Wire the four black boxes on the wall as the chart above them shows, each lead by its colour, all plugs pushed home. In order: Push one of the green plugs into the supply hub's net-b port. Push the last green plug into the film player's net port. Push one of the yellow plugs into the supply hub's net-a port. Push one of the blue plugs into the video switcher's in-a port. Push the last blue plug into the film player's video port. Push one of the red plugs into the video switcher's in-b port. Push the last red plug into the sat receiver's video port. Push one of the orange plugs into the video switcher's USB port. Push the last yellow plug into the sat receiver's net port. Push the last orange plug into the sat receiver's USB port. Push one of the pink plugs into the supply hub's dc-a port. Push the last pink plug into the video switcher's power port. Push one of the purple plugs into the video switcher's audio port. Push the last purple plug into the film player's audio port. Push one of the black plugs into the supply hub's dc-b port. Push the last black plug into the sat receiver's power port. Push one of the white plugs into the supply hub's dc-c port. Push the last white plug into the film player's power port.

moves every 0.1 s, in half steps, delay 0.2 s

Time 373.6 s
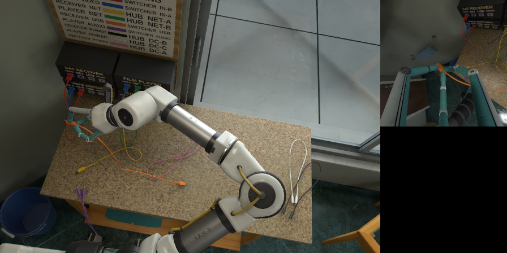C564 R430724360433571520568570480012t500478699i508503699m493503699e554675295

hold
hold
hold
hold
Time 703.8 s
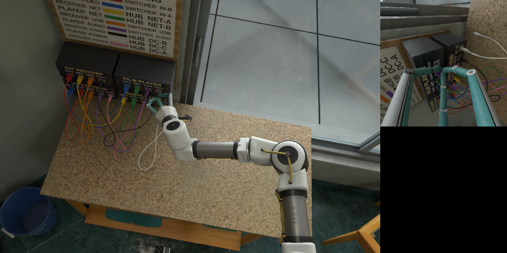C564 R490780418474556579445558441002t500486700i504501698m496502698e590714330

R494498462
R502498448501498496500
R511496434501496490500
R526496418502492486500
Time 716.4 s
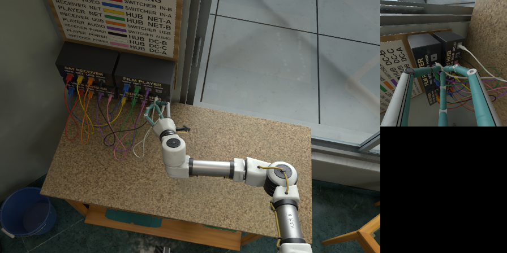C564 R488780410474547585447567447006t500485700i507501699m494502699e594748326

hold
hold
hold
R497498497
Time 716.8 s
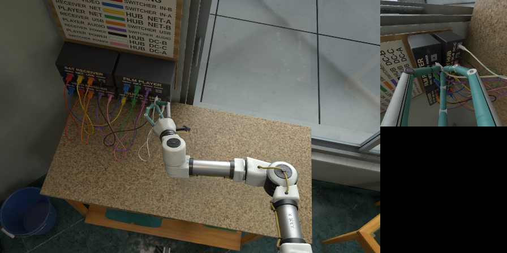C564 R488780410474547585447567447006t500485700i507501699m494502699e594748326

hold
hold
hold
hold
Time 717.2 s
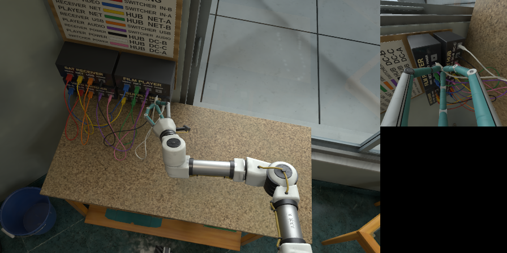C564 R488780410475547585447567447006t500485700i507501699m494502699e594748326

R499496501496500502500
R502494507492502503500
R505492513486504503500e499478507
R506490517483504504500
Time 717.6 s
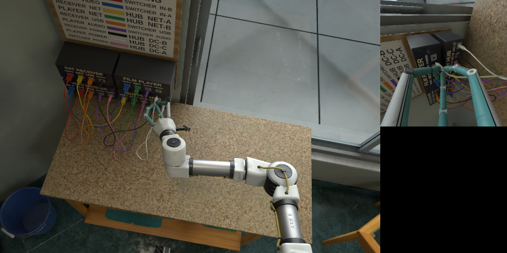C564 R488780410474548584447566447006t500485700i507501699m494502699e594748326

R505490515485504502500
R503490511487504502500
R502494504
R499496501496502502500
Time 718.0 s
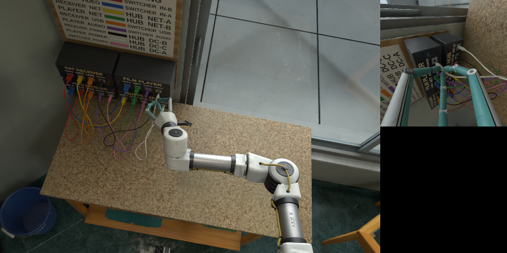C564 R490780413475555580444560442006t500485700i507501699m494502699e594744327

hold
R499498499
hold
hold
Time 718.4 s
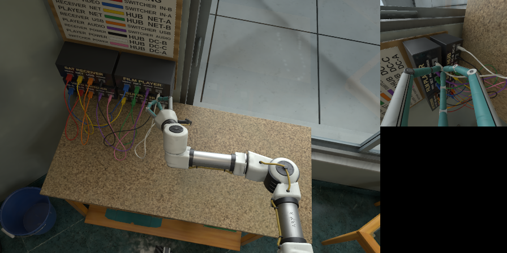C564 R490779414476557579443557441006t500485700i507501699m494502699e593743327

hold
hold
hold
R499498501
R499498504499498499500
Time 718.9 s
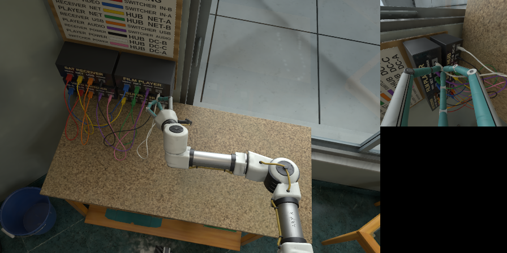C564 R490779414476557579443557441006t500485700i507501699m494502699e594743327

R498500509
R496500510497498500500
R496500510
R495500509
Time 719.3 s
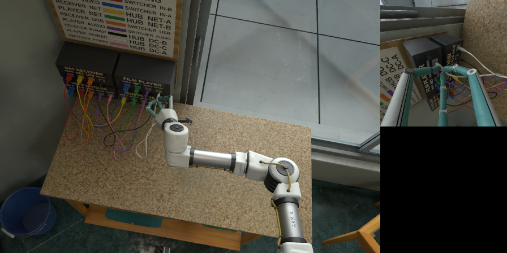C564 R490779415475557578444557440006t500485700i507501699m494502699e594743327

R495500506
R496500504
R497498503
R499498501
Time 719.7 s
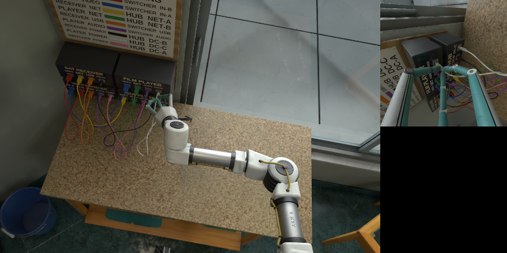C564 R490780416475558578444557440006t500485700i507501699m494502699e593743327

R499498501
hold
hold
hold
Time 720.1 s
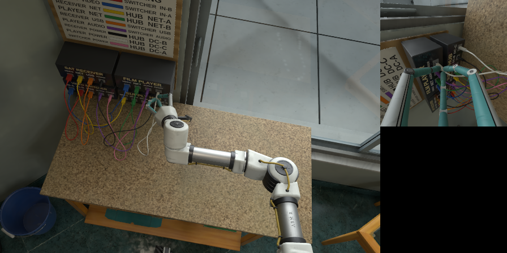C564 R490780417475558578444557440006t500485700i507501699m494503699e592743327

hold
hold
R497498500501502499500
R497500500507504498500
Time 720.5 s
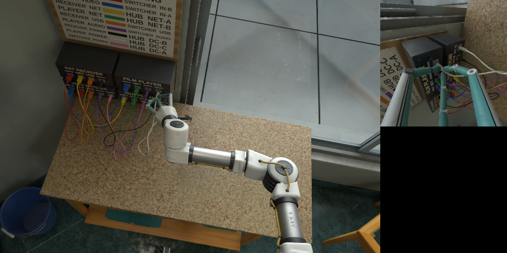C564 R490780417475558578444557440006t500485700i507501699m494503699e592743327

R496500499514508497500
R496504499521512495500
R494504500528516493500
R496504502532520494500
